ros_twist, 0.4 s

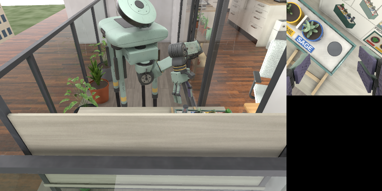R 623 46 234, 33 6 -94, 21 -98 1, 77. Base. Camera 1230 -437 807, -74 31 -59, 40 92 -3

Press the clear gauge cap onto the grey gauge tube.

twist: {linear: {x: -0.052, y: -0.006, z: 0.054}, angular: {x: 0.00, y: 0.00, z: 0.00}}
gripper: {position: 0.081}
cmd_vel: {linear: {x: 0.000, y: 0.000}, angular: {z: 0.000}}
